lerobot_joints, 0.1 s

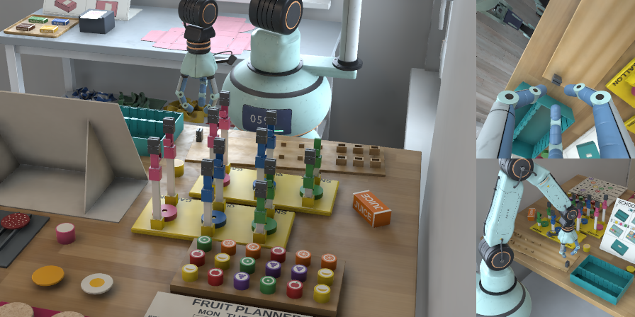R joints 23 9 131 5 33 -31, 309 -135 107, 0 0 -100, 100 6 0, 33, tips 0 -25 147, 21 12 147, -21 12 146. Torso joints 291. Base. Camera 1990 338 862, -87 -19 -46, -22 98 1
{"j1.pos": 23.1, "j2.pos": 9.2, "j3.pos": 131.5, "j4.pos": 5.1, "j5.pos": 33.2, "j6.pos": -31.0, "grip.pos": 23, "thumb_x.pos": 0.0, "thumb_y.pos": -24.7, "thumb_z.pos": 146.8, "index_x.pos": 21.3, "index_y.pos": 12.0, "index_z.pos": 146.7, "middle_x.pos": -21.4, "middle_y.pos": 12.4, "middle_z.pos": 146.5, "t1.pos": 290.5, "forward.pos": 0.0, "left.pos": 0.0, "turn_left.pos": 0.0}

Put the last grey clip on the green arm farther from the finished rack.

{"j1.pos": 22.9, "j2.pos": 13.6, "j3.pos": 132.8, "j4.pos": 6.1, "j5.pos": 27.3, "j6.pos": -31.7, "grip.pos": 23, "thumb_x.pos": 0.0, "thumb_y.pos": -25.4, "thumb_z.pos": 147.0, "index_x.pos": 21.3, "index_y.pos": 11.9, "index_z.pos": 146.7, "middle_x.pos": -22.2, "middle_y.pos": 13.1, "middle_z.pos": 146.2, "t1.pos": 290.5, "forward.pos": -0.1, "left.pos": 0.1, "turn_left.pos": 0.0}
